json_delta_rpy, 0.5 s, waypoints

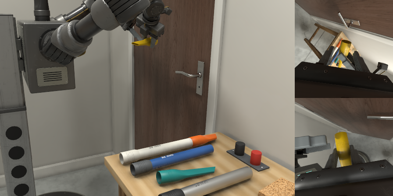R 440 -231 343, 26 63 -73, 48 -74 -48, 35. L 444 -183 373, 39 -61 -69, 37 -58 72, 58. Camera -120 -1329 463, 43 85 -29, 89 -45 1

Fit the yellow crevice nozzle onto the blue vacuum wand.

{"right": {"position": {"x": -0.1, "y": 0.2, "z": 0.1}, "grip": 0.00}, "left": {"position": {"x": 23.6, "y": -36.1, "z": -38.7}, "rotation": {"roll": -0.4, "pitch": 0.0, "yaw": -0.5}, "grip": 0.47}}
